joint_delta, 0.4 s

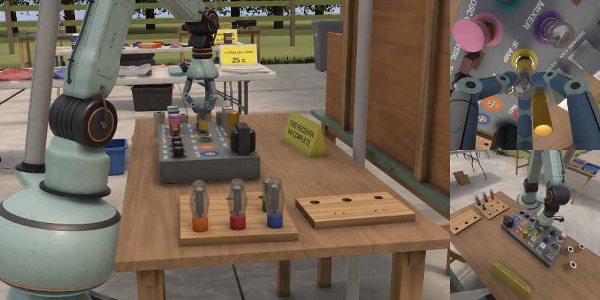R joints -25 5 106 -5 60 46, 377 169 148, -1 0 -100, 94 -33 -1, 21, tips 0 -20 146, 16 9 145, -16 9 145. Torso joints 148. Base. Camera -421 -1279 459, 50 83 -26, 85 -52 -2

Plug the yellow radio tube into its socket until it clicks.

R501507506499488495486t500510496i487492493m514493493 B500500500
